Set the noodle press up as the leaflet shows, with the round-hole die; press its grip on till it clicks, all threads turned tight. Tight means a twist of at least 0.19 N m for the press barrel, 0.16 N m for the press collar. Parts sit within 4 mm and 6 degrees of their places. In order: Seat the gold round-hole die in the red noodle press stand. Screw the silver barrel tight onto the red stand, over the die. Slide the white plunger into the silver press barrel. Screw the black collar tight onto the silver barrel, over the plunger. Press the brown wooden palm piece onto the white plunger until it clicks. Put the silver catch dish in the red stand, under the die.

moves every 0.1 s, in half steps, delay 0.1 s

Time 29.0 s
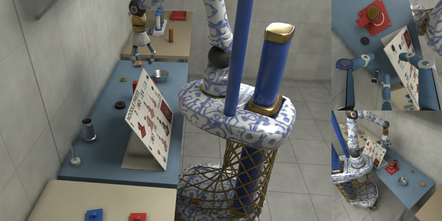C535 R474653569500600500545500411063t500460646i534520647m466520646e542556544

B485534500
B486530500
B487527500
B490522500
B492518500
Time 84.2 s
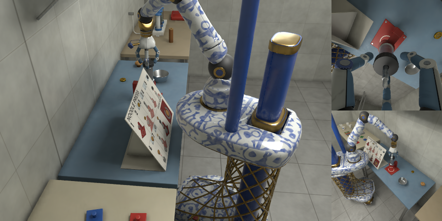C535 R480672606500600500489500599069t500457647i537521647m464521646e516569547

R500498500500384500500
R500498500498384501500
R502500501498384501500
R502500499500384500500
R499500498500382500500
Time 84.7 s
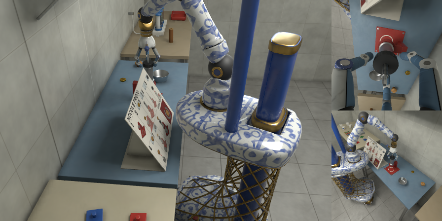C535 R480672607500600500406500535069t500457647i537521647m464521646e521567551

R500500500498382501500
R501500502498384501500
R500500500501384502500
R500500500501384502500
R500500500500382500500
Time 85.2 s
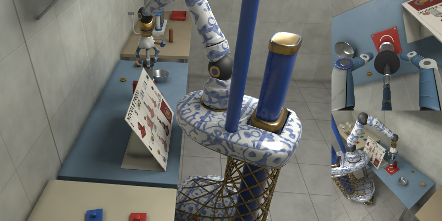C535 R480672607500600500426500433069t500457647i537521647m464521646e526567556

R501500502500382500500e510500514
R500500500498384501500t500503500i497499500m502499501
R502500499498382501500t500505500i496498500m504498501
R502500501500388500500t500506500i496498500
R500498500501420502500t500506500i496497500m505497500
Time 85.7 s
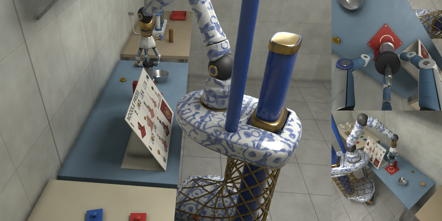C535 R480672607500600500528500404065t500460647i535521647m465520647e530567561

R500498500501452502500t500506500i496497500m505497500
R500500500500478500500t500506500i496497500m505497500
R500500500t500506500i500500499m501500500
Rt500504499i495497499m506497498
Rt500509496i488493496m513493495
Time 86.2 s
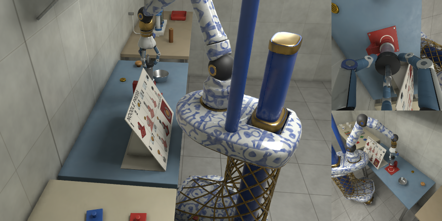C535 R479672607500600500565500424055t500467647i533519647m468518648e532567562

R502500499500508500500t500514494i481489493m520489492
R500500500500548500500t500515495i480489493m521489492
R500498500500590500500
R500498500500610500500m520489493
R500500500500612500500
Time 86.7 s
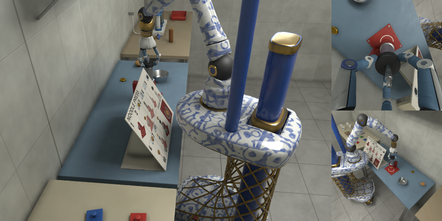C535 R480672607500600500525500403052t500468646i532517646m470517646e531567561

R499500498499614498500m519489493
R498498499499616498500
R498500499502614499500
R498500499502614499500i479492494e479500477
R498498499500614500500
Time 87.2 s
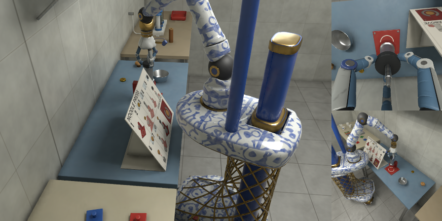C535 R480672607500600500427500431052t500468647i533516646m471517646e527567557

R496500499500614500500
R496500499500614500500
R496500499500614500500
R494500500500614500500
R494500500502614499500
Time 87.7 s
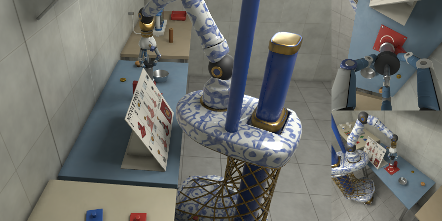C535 R480672606500600500405500530052t500467647i532516646m470515646e522567552

R494500502502614499500t500516494i480494493m519492493
R494500502500614500500
R494500502500614500500
R496498501502614499500i482493494e474510476
R496498501502614499500
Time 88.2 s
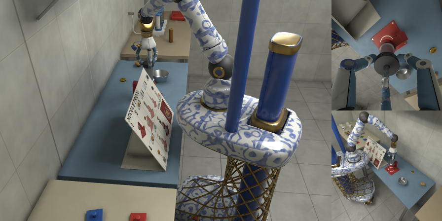C535 R480673606500600499481501598052t500467647i529517646m468515647e517568548

R497498503502612499500
R497498503500614500500
R497498503500614500500t500516495i484491495m522493493
R496498501502614499500
R498498501502614499500
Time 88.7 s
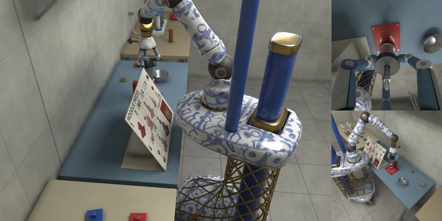C535 R480673606500600499577500564052t500468646i529518646m468516647e511571542

R499500502500612500500t500514495i483490493
R499500502500614500500e466524477
R500498500500614500500
R500500500500612500500
R500500500500614500500
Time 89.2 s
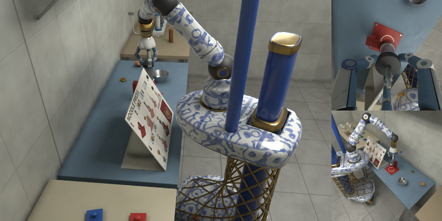C535 R480673607500600500593500464052t500469646i532518646m470518647e503576536

R499498498499608498500t500510497i484492496m515491495
R499500498499572498500t500503499i494497499m505497499
R499500498500530500500t500499500i499501500m499500500
R499498498500494500500i500501500m498501500
R499500498500464500500t500499500i500502500m497501500
